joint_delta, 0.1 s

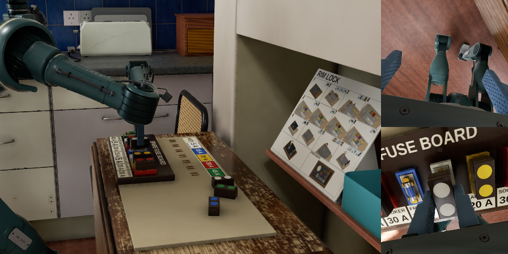R joints 39 66 -45 121 72 -96 87, 369 -306 842, 0 0 -100, -65 -76 0, 26. L joints 121 50 -89 126 -59 98 -102, 311 167 1076, 0 0 -100, 0 -100 0, 110. Torso joints 346. Base. Camera -701 -1288 1294, 77 57 -27, 60 -80 1

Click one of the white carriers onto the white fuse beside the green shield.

R490501496498491513496474 B500500500
